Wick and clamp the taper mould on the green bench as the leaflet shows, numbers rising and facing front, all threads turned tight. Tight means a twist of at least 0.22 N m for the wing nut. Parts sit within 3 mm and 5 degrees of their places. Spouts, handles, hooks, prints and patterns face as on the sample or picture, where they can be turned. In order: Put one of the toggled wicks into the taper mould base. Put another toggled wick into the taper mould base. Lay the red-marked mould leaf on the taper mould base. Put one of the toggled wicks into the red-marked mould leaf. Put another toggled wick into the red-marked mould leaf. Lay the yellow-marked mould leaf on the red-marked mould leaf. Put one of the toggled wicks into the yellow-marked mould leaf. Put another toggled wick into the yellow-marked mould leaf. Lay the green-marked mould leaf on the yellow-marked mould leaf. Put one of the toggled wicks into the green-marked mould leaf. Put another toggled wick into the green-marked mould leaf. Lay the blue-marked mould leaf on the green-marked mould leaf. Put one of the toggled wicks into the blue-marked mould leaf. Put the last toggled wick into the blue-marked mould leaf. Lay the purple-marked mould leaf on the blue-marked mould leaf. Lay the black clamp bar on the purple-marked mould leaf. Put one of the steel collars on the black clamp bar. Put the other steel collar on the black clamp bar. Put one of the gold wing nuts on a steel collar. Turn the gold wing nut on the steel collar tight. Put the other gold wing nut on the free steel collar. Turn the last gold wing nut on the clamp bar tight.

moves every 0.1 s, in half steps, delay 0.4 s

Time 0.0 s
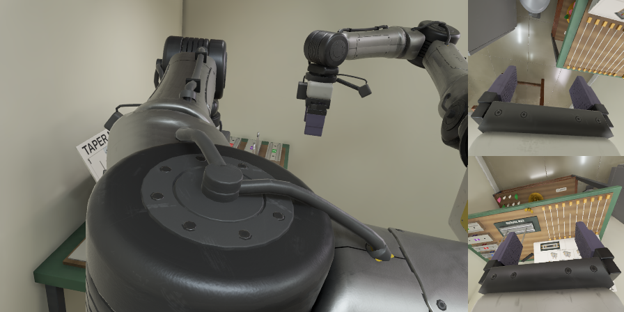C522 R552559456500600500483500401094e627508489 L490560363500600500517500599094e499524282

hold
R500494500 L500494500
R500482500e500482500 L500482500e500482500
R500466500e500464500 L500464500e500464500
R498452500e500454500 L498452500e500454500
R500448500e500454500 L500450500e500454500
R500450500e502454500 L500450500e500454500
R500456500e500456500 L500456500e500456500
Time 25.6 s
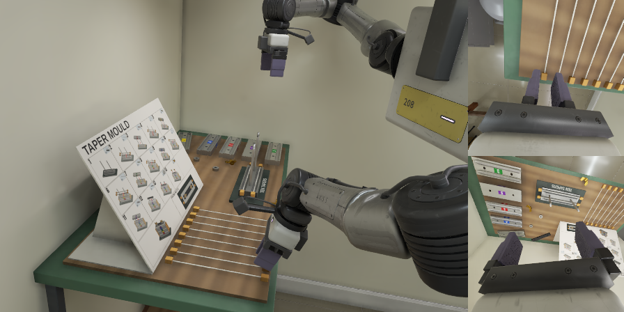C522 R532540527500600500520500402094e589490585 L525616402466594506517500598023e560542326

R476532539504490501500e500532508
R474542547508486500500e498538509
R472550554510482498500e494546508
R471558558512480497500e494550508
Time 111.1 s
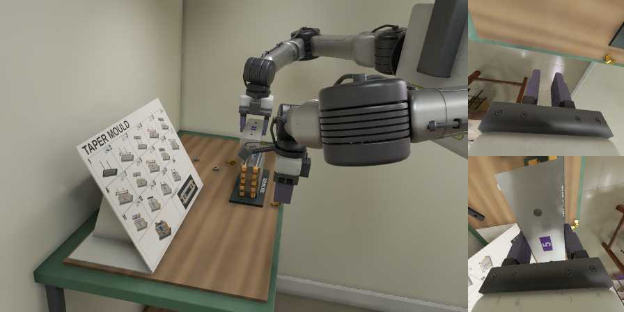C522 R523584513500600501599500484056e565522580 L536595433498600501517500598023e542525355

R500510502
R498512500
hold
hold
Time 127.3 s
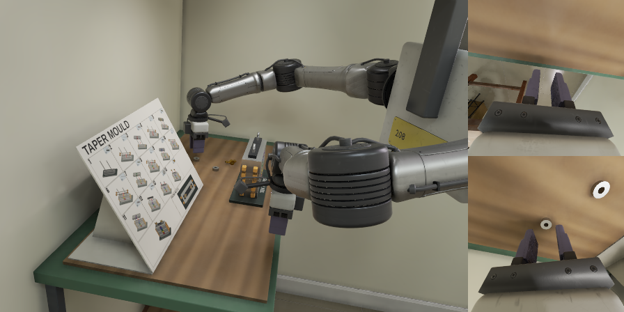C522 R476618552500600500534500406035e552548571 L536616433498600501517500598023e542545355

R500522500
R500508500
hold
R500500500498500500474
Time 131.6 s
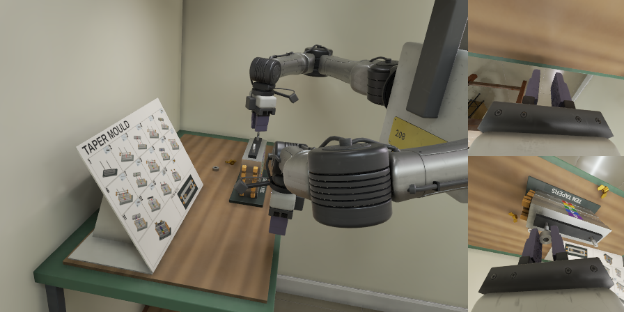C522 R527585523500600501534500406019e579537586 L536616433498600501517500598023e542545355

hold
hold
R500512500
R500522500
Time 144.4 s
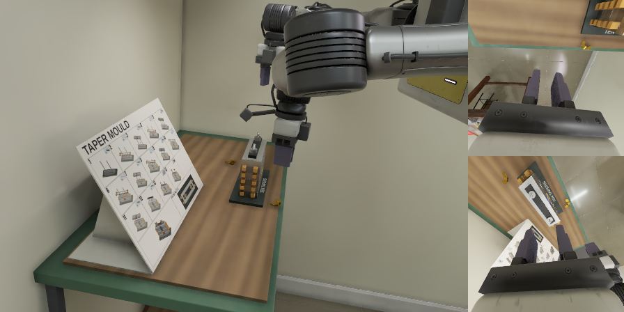C522 R532547513500600500583500444035e572502583 L536579448498600501533500594023e530508369

hold
hold
hold
R494520510501516494520
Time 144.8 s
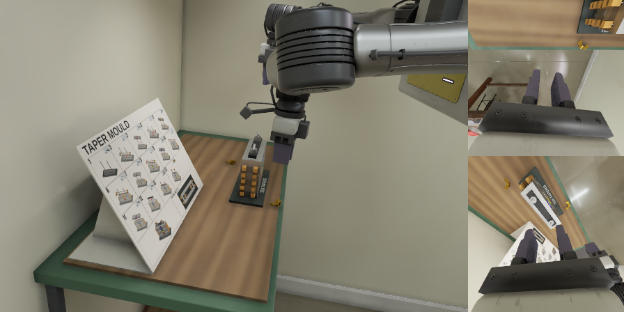C522 R533547515500600500582500443035e577502585 L536579450498600501535500594023e528508372

R489540521499532486500
R484556527498544482500
R481562531499550480500
R479564532499552478500
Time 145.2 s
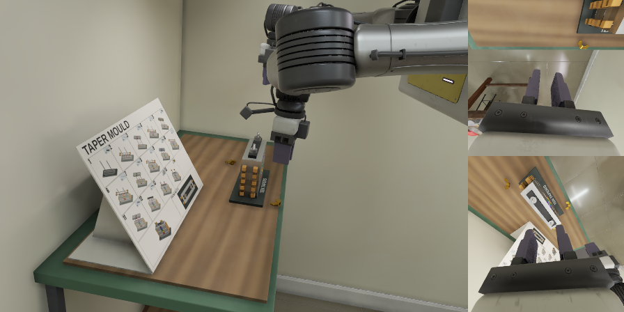C522 R533547515501600500582499442035e576502585 L536579450498600501535500594023e528508372

R479564532499552478500 L502502501500498498515
R478564530499552478500 L511516512502486491500
R480564529499552478500 L522530523504474485500
R479564532499554480500 L530542532507464478500
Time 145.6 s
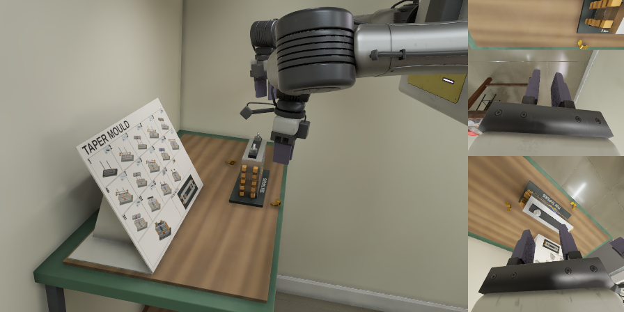C522 R530560521514599496557489419049e577506584 L536579450498600501535500594023e528508372

R479564532499554480500 L532548538508458473500
R478564530499552480500e489520490 L531552542507454471500
R478564528499552478500e485520487 L527552543508454473500
R477564530499552478500 L521550542508454473500
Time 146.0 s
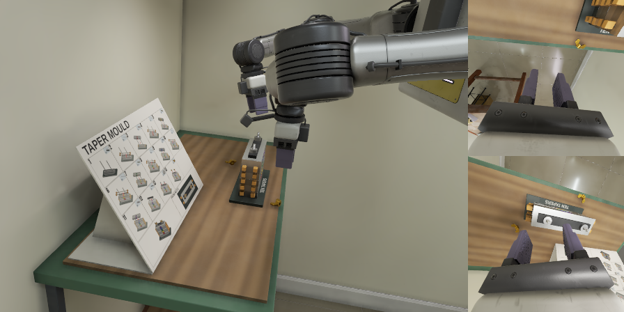C522 R525573528528595487519481404055e575511583 L539583453506600503522496598034e528512374

R477564530497552480500 L517550543510454473500
R477562530499552480500 L511550547509454471500
R476562528499552480500 L507550548507454471500e525558517
R474564529499552480500 L502548549508454473500e527554518
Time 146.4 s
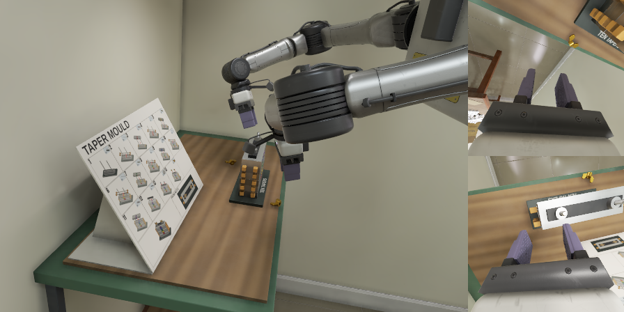C522 R520587534535590473477481405055e573516581 L545594462523596514487489599038e531526377

R474564529499552478500 L497548548508456473500e531556517
R476562528499552480500 L495548547508458473500e534556521
R478558528500548482500 L490544546508460475500e532550521
R481546523498538484500 L491534537506466482500
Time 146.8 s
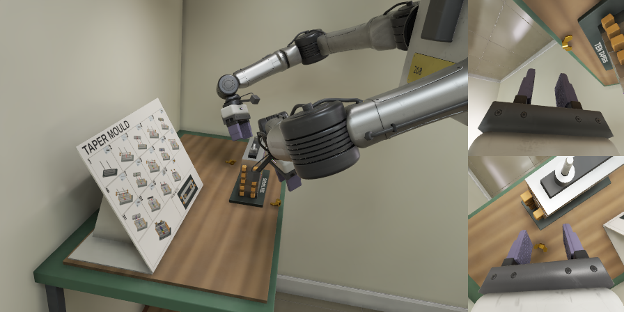C522 R515601541536583458440486421055e570523577 L547605472536589530452490587038e537540380

R485534514500526490500 L492524527505476488500
R491518506501514496500 L495514512502488493500
hold
hold
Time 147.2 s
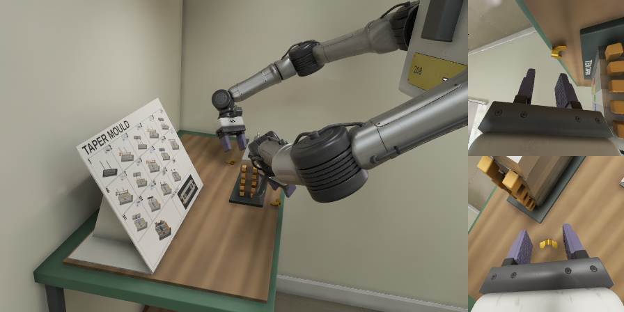C522 R510614547530578445414497448055e565532570 L546614482541579546427498568038e543551384

R500498500500500500500
hold
hold
hold
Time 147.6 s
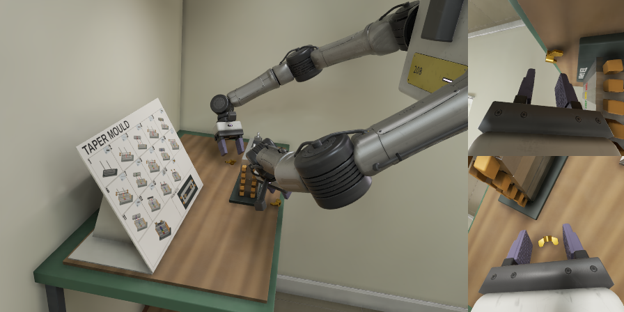C522 R509617548528577442410500456055e563536567 L545617485540576550422500562038e546555386

R500500500496486509500
R500498500490470519500
R502498500488460526500
R502496500487454530500
R500496502485452532500
R500496502485452532500
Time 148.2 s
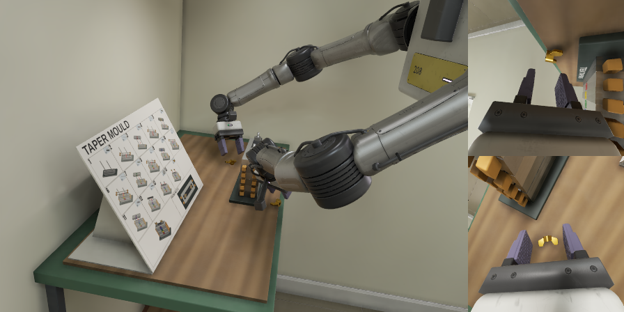C522 R509617548528577442412497453055e564536567 L545617484540577550422500562038e546555386

R500498500485452530500e496496499
R500498500485452530500
R500498500485452532500
R502500501485450532500
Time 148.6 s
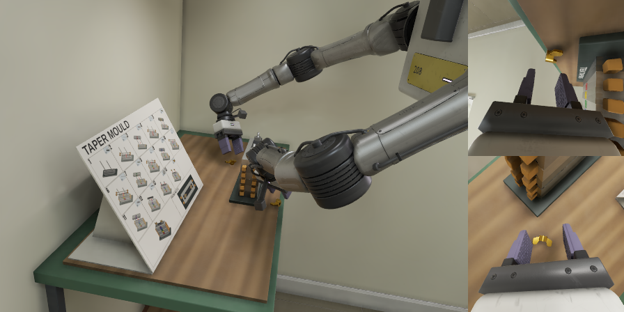C522 R509616548530577444434474429055e564537567 L545617484540577550422500562038e546555386

R500500502485450530500
R498498500483452531500
R500498500485452532500
R502498500485452532500
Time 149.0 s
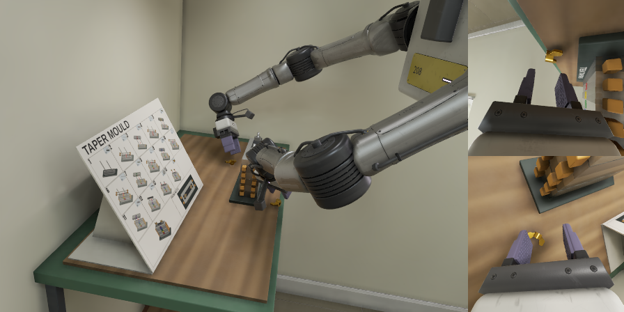C522 R509616548532578446471454416055e564536567 L545617484540577550422500562038e546555386

R500500502485452530500e500494502
R499500502485452530500
R498500500485452532500
R500500500485452532500
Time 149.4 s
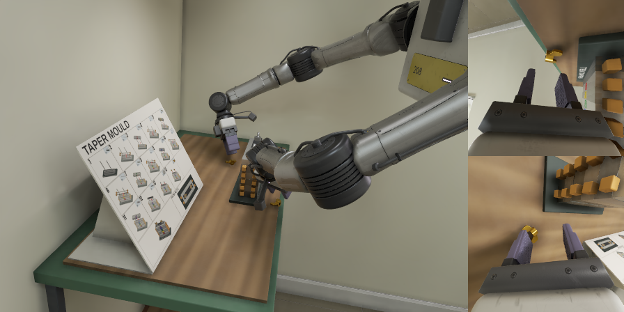C522 R509615548532580449514443419055e564537567 L545617484540577550422500562038e546555386

R502500501485452530500
R500498500483452531500
R498500500485452532500
R498500500485452532500
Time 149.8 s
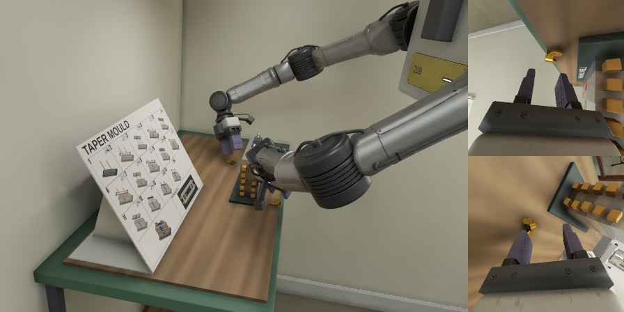C522 R509615549531582451554443438055e565536568 L545617484540577550422500562038e546555386

R500500500485452532500
R500500500485452532500e506496507
R500500500485452530500
R498498500485452530500
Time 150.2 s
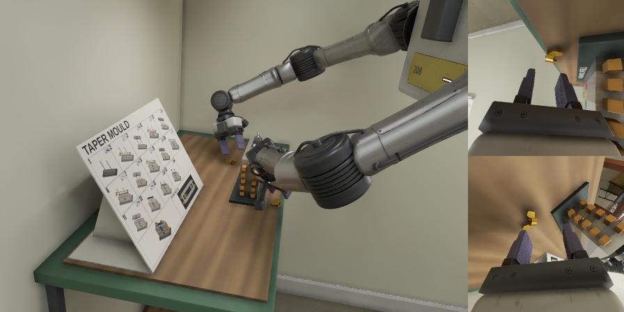C522 R509615549529583453583453469055e567536569 L545617484540577550422500562038e546555386

R500500500485452530500
R500500500485456530500
R500500500489464523500
R500500500492474516500
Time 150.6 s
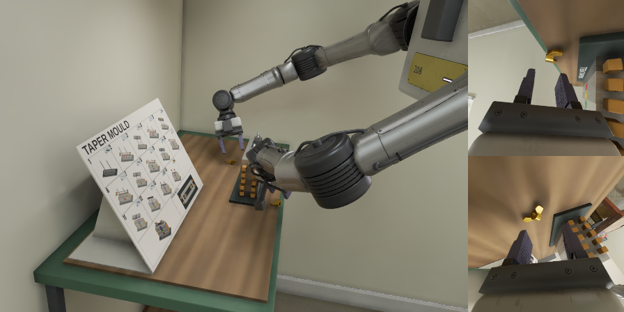C522 R509615549526584453596474506055e568536570 L545617484540577550422500562038e546555386

R500500498496486509500
hold
hold
hold
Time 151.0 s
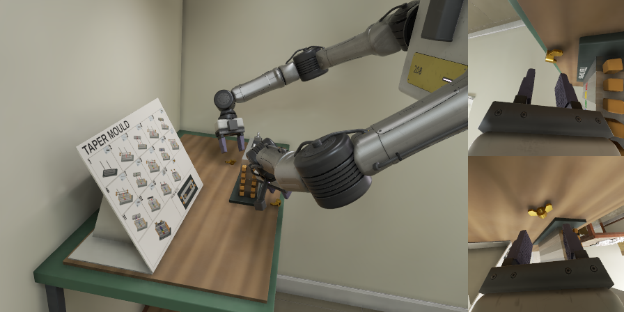C522 R509615549524585453592496538055e570537571 L545617484540577550422500562038e546555386

hold
R500522500
R500542500
R500548498 L500500500
R500540500500500500473
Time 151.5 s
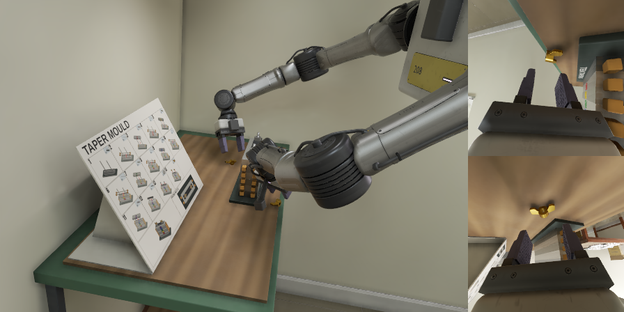C522 R509615549523585453590500544055e570537571 L545617484540577550422500562038e546555386

R500522502
R500508500
hold
R500500500
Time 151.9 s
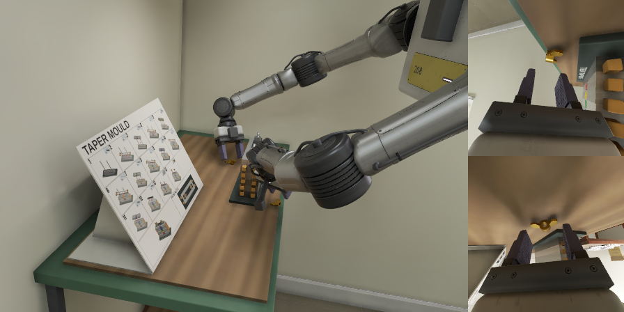C522 R509623549523585452590500544055e568541568 L545617484540577550422500562038e546555387

hold
R500494500
R500472500e505476519
R501442498504502499500
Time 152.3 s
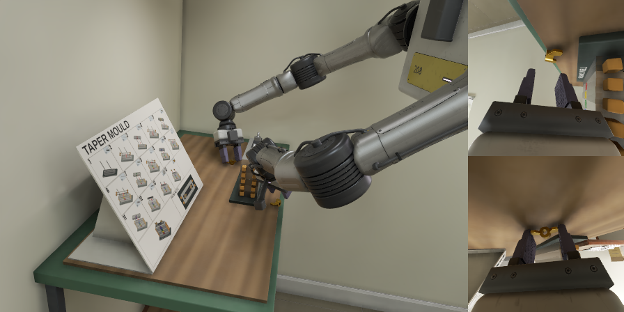C522 R509625549523585452590500544041e567543566 L545617485540577550422500562038e546555387

R509412486517512494500
R516396473531522491500
R521398468538526489500
R520408471540528488500
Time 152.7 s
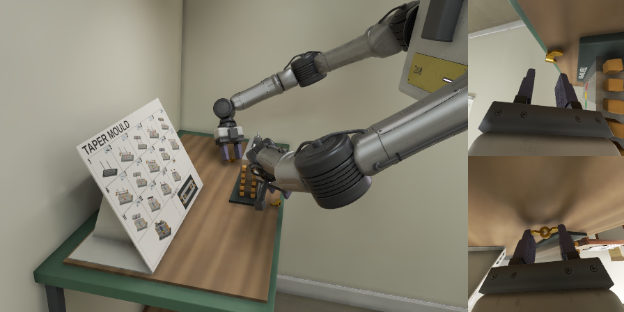C522 R509621548523585453590500543041e568541567 L545617484540577550422500562038e546555387

R517428477544530487500
R513448485546532487500
R509464487548534484500
R508472492548534486500
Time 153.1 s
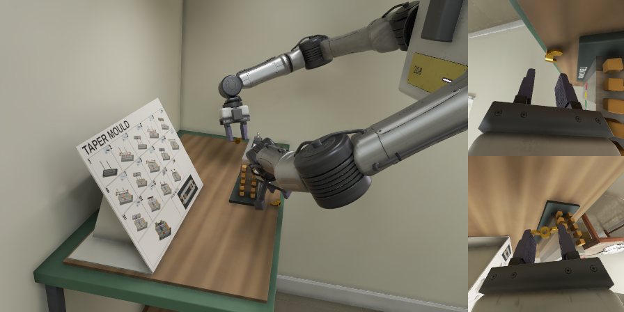C522 R512600543522593470595486527041e574527578 L545617485540577550422500562038e546555387

R509478494548534486500e464492480
R509482496548534486500e461494476
R507484496548532486500
R508486498548532486500
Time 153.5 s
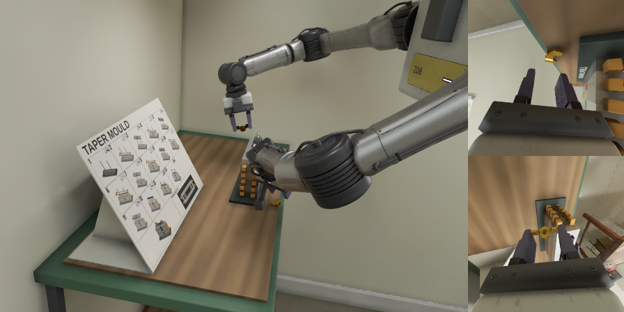C522 R515590540528596497596472496041e572522579 L545617485540577550422500562038e546555387

R510488498548534486500e457496467
R509490496548534486500e450480463
R507488496548532486500e445472458
R505488497548532486500e444468454
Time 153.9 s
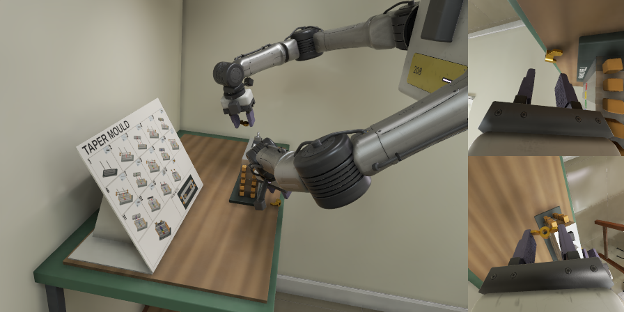C522 R517586539539589522588471463041e564521574 L545617485540577550422500562038e546555387

R508492498546532487500e447472453
R507492496542530488500e454478454
R505494497533522490500e466484463
R503496497521516495500e475486473
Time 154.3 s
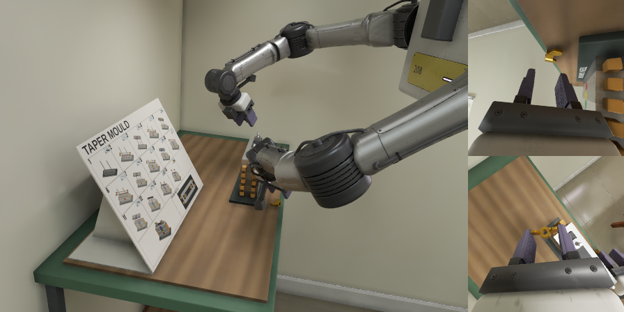C522 R519583539555573540573481434041e554518567 L545617485540577550422500562038e546555387

R502498500514510497500
Re489492488
hold
R500500500500500500500
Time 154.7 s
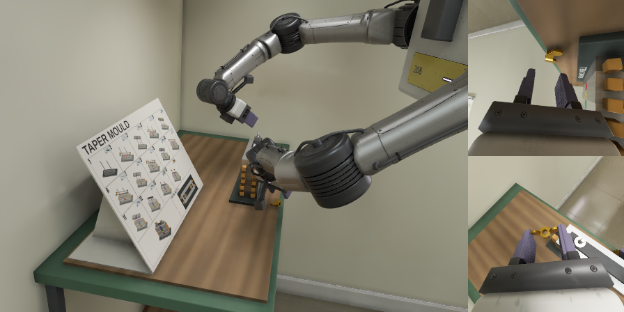C522 R520582538569556546558497418041e545513557 L545617485540577550422500562038e546555387

hold
hold
hold
R506502482
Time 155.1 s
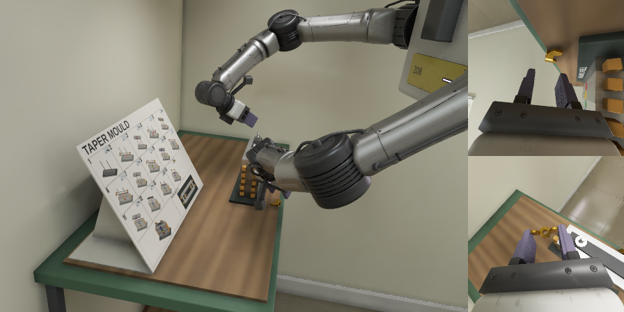C522 R520582538571553546555500416041e543511555 L545617485540577550422500562038e546555386

R514506464
R520508448
R520508446e484498477
R516508455500500502500e484490477
R511504469e488490482
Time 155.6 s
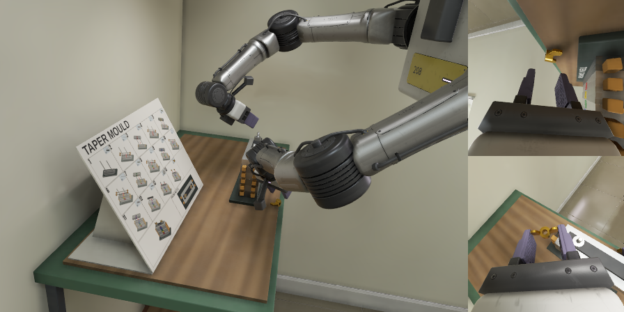C522 R521582536571553546555500416041e543511555 L545617485540577550422500562038e546555386

R509504479e491496488
R505506486
R502508491
R499510496
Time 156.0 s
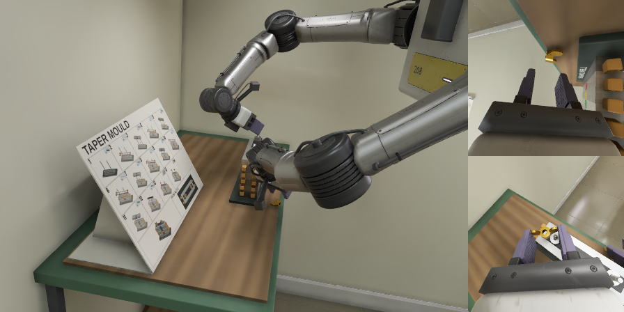C522 R525584525570554547555501416041e540511551 L545617484540577550422500562038e546555387

R500514500
R500514500
R500508500
hold
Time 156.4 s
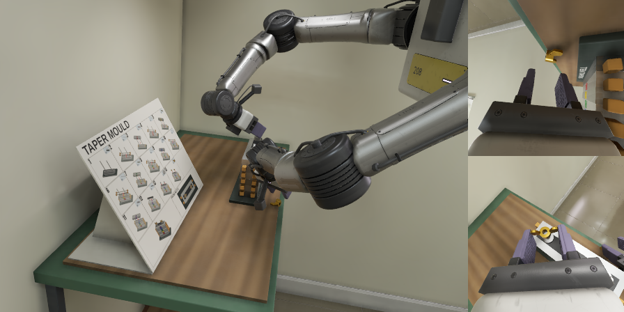C522 R526585523570554546555500416041e539511549 L545617485540577550422500562038e546555386

R500500502
hold
hold
R500502500
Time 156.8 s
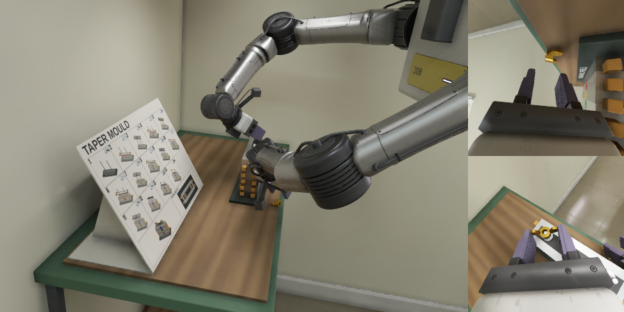C522 R526587523570554546555500416041e538513548 L545617485540577550422500562038e546555386

R500506500500500500514
hold
hold
hold
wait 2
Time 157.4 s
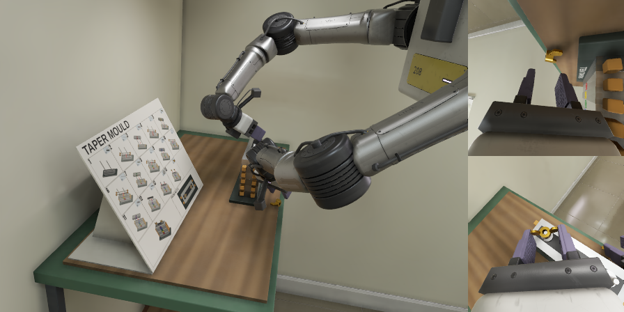C522 R526588523570554546555500416041e538513548 L545617485540577550422500562038e546555386

R502498501499500502500
R514486509493500512500
R525474517485500522500
R528470520483500525500
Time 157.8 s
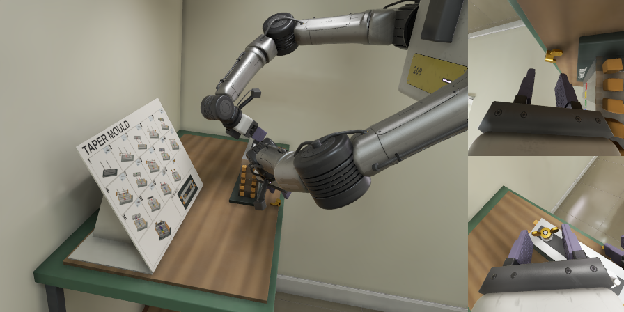C522 R526588523570554546555500416055e538513548 L545617485540577550422500562038e546555386

R523476517486500520500
R509486520492502510500
R494496524497500503500
R479498505
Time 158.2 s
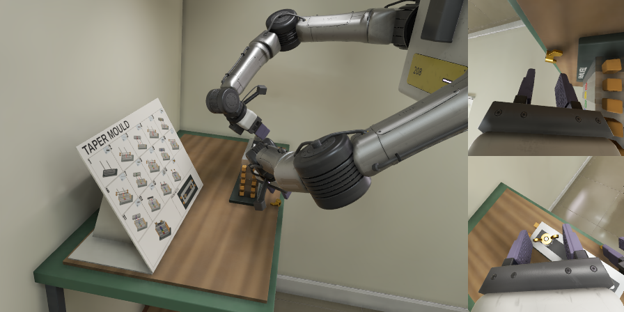C522 R529585524565562543555500416055e542509555 L545617484540577550422500562038e546555386

R469500483500498500500
R458500481500496500500
R452502497e476498471
R459502518500498500500
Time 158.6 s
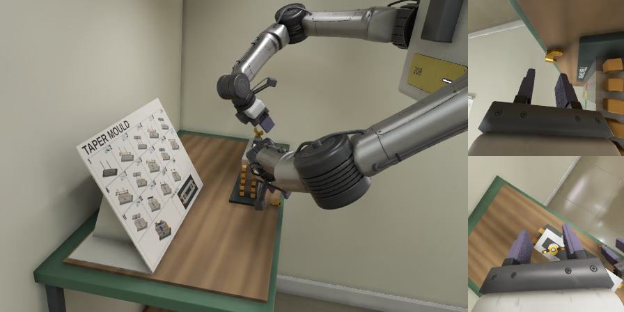C522 R531582529559571539555500416055e549505563 L545617485540577550422500562038e546555386

R472500538500498502500
R493500547500496502500
R513502546
R532502531502496500500
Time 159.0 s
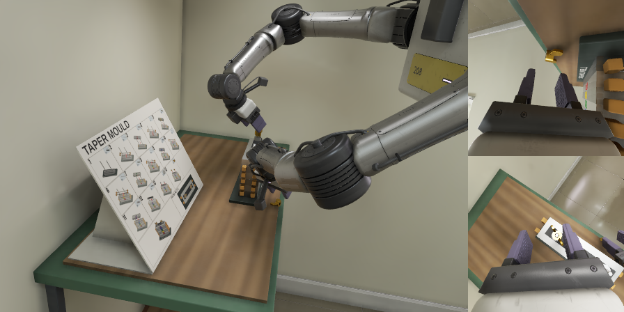C522 R523582527559571540556500417055e544506558 L545617485540577550422500562038e546555387

R545504516502496500500
R548504495
R541504474500496500500
R521502458
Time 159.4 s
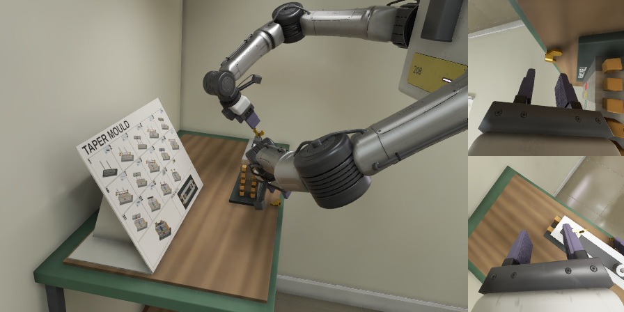C522 R520582535557571541558500419055e546505561 L545617485540577550422500562038e546555387

R501502452500496500500e477500475
R477502458e469498464
R461500468500498500500
R454500490500496500500
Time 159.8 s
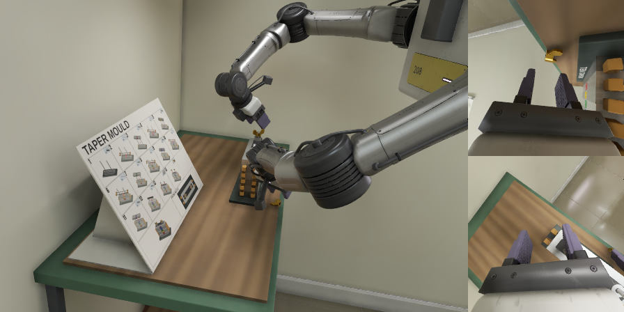C522 R529582535556571542560500420054e550504565 L545617485540577550422500562038e546555387

R455502509
R466500531500498500500
R482500544500498500500
R504500549500496502500
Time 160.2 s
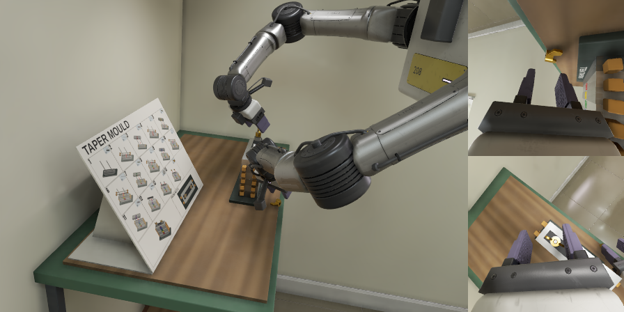C522 R526582527555571544562500421055e545505559 L545617485540577550422500562038e546555387

R524502539
R541502523500496500500
R548504505502496500500
R543504483502496500500
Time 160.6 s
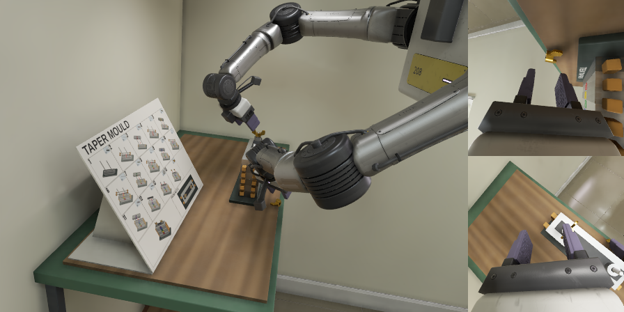C522 R519582532555571545564499423055e544505558 L545617484540577550422500562038e546555386

R529502466e494498493
R508500455500496500500e480496478
R489502453500496500500
R468502462
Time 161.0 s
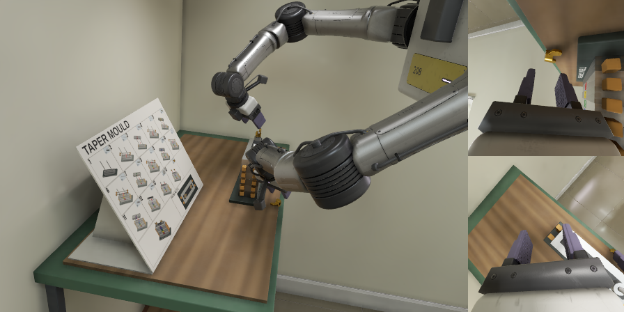C522 R526582537553571546565500424055e549504564 L545617485540577550422500562038e546555386

R457502477500498500500
R455502501500496500500
R458500523
R474498539500498502500
